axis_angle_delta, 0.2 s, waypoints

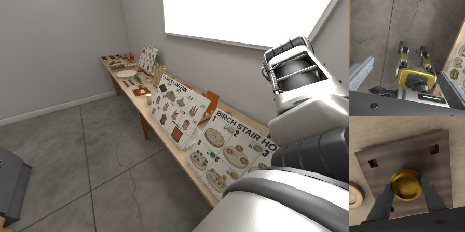R 120 -668 891, 0 0 -100, -100 0 0, 47. L 306 152 1407, 0 0 -100, 0 -100 0, 110. Base. Head -35 40. Camera 110 -49 1370, 63 -44 -64, -57 -82 0

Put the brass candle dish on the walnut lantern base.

right position: -0.1 0.0 0.0; rotation: -0.82 -0.39 0.42 0.1; gripper: 3.6
left position: 0.0 0.1 0.0
base: 0.0 0.0 0.0
